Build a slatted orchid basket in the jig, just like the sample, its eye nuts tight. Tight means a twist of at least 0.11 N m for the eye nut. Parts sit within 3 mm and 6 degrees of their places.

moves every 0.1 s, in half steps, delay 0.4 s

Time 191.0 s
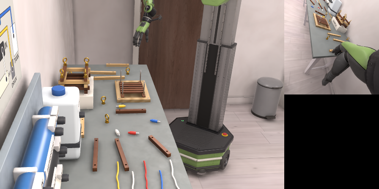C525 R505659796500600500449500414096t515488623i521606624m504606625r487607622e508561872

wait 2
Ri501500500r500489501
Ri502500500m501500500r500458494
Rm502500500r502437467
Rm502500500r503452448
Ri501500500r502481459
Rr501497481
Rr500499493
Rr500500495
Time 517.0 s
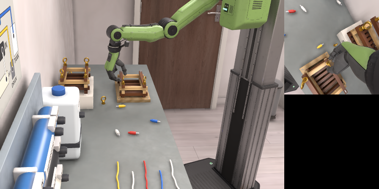C525 R481656641547580538438560450025t515527624i524567625m506567626r490540566e536600670

R521500506494388503500
R519500510494388503500
R516500514496390502500
R510500517498392504500
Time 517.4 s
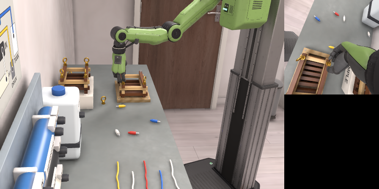C525 R483656641504582557497557418025t515527624i524567625m506567626r490540566e541603667

R508500519499392506500
R504502522499392508500
R502504522501396510500
R496506517503412508500
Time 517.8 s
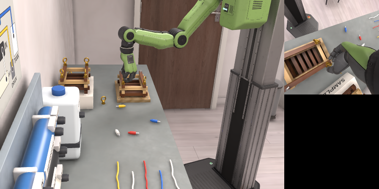C525 R486656642460583539557556439025t515527624i524567625m506567626r490540566e549612669

R491508511504430504500
R486512505504450502500
R486514503504468500500
R490510501
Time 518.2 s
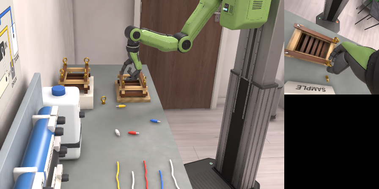C525 R486656645440580498580560494025t515527624i524567625m506567626r490540566e555619673

R496502500500496500500
R500500500500500500500
hold
Rt501507500i497493500m498493500
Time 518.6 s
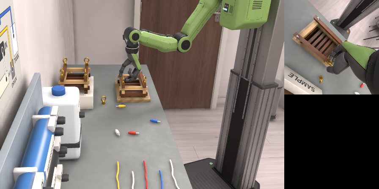C525 R483659645443580481577560521025t515527624i524567625m506567626r490540566e555620676

Rt501514499m497490499
Ri498493500m498490498
Ri500493499m500492498
Rt500509499i500493500
Rt501514497i500493499m501491498
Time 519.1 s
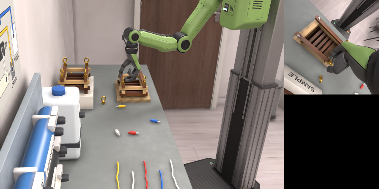C525 R483659645443580481577560521022t515528625i523565626m506565626r490540566e555619676

Rt501519495i500493499m501489496
Rt501522492i499489497m500488495
Rt500525490m500487493
Rt498524490m501487492
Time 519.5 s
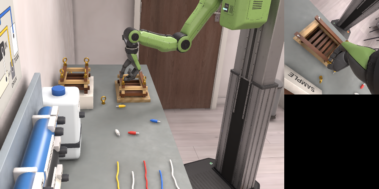C525 R483659645443580481577560521007t516536625i522560627m504556625r490540566e555619676

hold
hold
R498502498500518500500
R498502496500542500500
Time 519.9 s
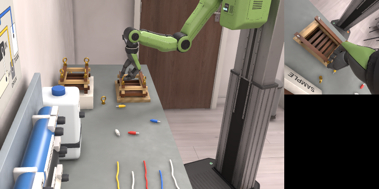C525 R484658645443580481577560521004t517537626i522560627m503552624r490540566e554619676

R499502492498570498500
R501502488500592496500
R499500486500604496500
R498500484502606496500
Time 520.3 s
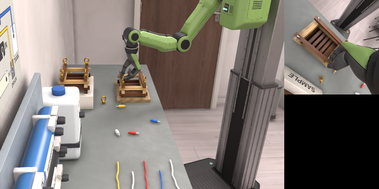C525 R483659645443580484579559517002t516537625i522560627m508550623r490540566e554619675

R498498484502606496500
R496498484502608498500
R494500484504610498500
R491500487504610498500
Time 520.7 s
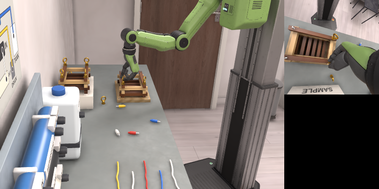C525 R483659645446582519575557468000t512539624i522558627m508550623r490540566e551616672

R487500491504610500500
R483500494504612502500
R484500498504614502500
R484500500504612502500
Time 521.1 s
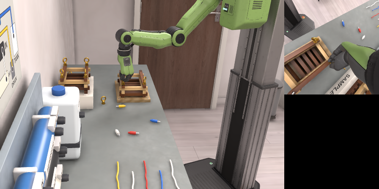C525 R484659644479582553532557425000t510541624i522557627m508549623r490540566e545609669

R486500503504612502500t504502499m499503501
R487500507504614504500t506503498m499504501
R489498509502614504500t508505498m499504501
R489498513502612504500t510510497m498504501
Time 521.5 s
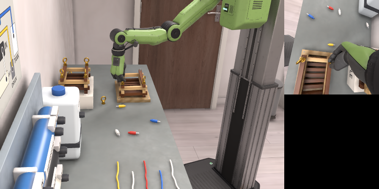C525 R483659643525580554468560426000t510541624i522557627m508549623r490540566e540603669

R492498517502612504500t511514496m498504501
R496500519502612504500t509517495i499494498m498502501
R500502522502612504500
R502502522500610502500t498496502m499496499
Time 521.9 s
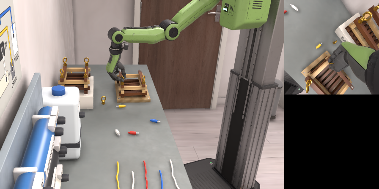C525 R482659642556580520424560475001t511538624i522555626m507552623r490540566e538603672

R508502521500610502500m499494499
R512502519500604502500m499495499
R513502513498590502500m499498500
R513504507498574500500m499503501
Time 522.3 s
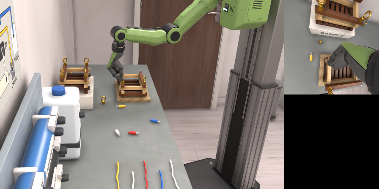C525 R481659642551582474428557539000t522546622i521555626m505554624r490540566e542609677

R512504503498566500500m500508503
R514504503498566498500m501511503
R516504500498566498500m502511503
R516504500498562498500m503511503
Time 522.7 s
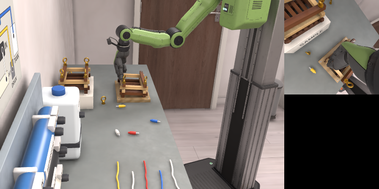C525 R481659644518582446472557577000t520540625i521552625m504547622r490540566e547615680

R514506501498552498500m501510504
R514506501498542498500m499507504
R514508499498532498500m497502503
R514508499500524496500m498498502
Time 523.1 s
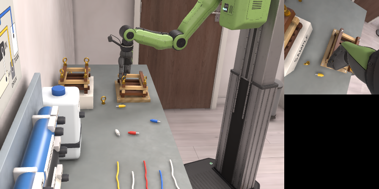C525 R481658645489581443511558580000t520540625i521552625m505553623r490540566e551618680

R512506497500514496500
R512504495500504498500
R509504493
Rm499502501
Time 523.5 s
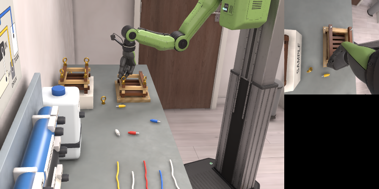C525 R481658646470580448536560571000t520540625i521552625m505554624r490540566e552619680

hold
Rt495496500i502504500m502506501
Rt495488500i502510500m501517501
Ri503514501m502521501
